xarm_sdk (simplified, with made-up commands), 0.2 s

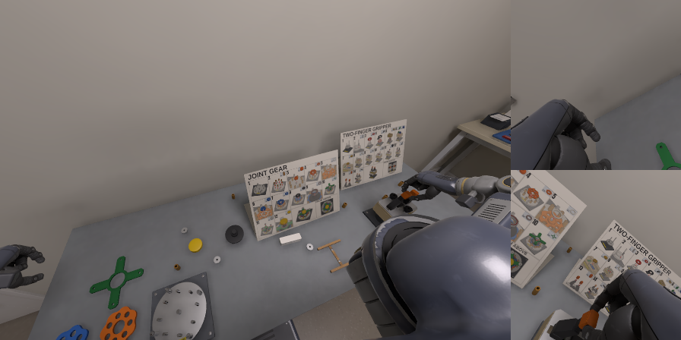R 264 -682 220, 17 0 -99, 99 0 17, 8, tips 15 31 124, 16 62 125, 7 45 63, -10 43 56, -22 42 51. L 405 439 252, 17 3 -99, -97 -17 -17, 14, tips 15 -26 124, 15 -68 125, 7 -43 74, -10 -40 66, -22 -39 59. Base. Head -20 46. Camera 107 -29 726, 65 -24 -72, -34 -94 0
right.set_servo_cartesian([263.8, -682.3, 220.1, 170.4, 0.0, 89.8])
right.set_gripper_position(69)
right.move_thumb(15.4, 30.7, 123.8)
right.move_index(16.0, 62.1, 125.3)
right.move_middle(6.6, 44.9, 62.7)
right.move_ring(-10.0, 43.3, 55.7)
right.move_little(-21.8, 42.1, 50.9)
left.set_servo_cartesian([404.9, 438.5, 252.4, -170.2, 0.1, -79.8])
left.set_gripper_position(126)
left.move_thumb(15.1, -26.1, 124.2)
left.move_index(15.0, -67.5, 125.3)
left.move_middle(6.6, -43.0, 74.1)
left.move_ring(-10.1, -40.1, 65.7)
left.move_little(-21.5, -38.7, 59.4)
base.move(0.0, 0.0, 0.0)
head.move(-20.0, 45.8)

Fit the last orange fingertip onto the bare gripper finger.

right.set_servo_cartesian([263.8, -682.1, 217.8, 170.4, 0.0, 89.9])
right.set_gripper_position(0)
right.move_thumb(16.1, 43.3, 120.3)
right.move_index(17.5, 49.8, 121.5)
right.move_middle(6.6, 44.9, 62.6)
right.move_ring(-10.1, 43.5, 55.4)
right.move_little(-21.4, 42.2, 51.1)
left.set_servo_cartesian([404.9, 438.7, 252.4, -170.2, 0.1, -79.8])
left.set_gripper_position(128)
left.move_thumb(15.2, -25.9, 124.2)
left.move_index(14.6, -67.1, 125.1)
left.move_middle(6.6, -43.2, 74.3)
left.move_ring(-10.2, -40.2, 65.5)
left.move_little(-21.3, -38.6, 59.4)
